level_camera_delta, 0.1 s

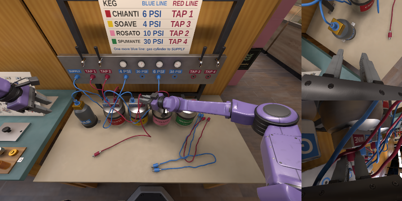R -48 503 465, -82 32 48, -51 0 -86, 17. L -473 408 330, 15 94 31, 36 24 -90, 38. Base. Head 1 48. Camera 738, 0 74 67, 100 0 0

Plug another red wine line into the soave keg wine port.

R500499500501500500521 L500500500 B500500500
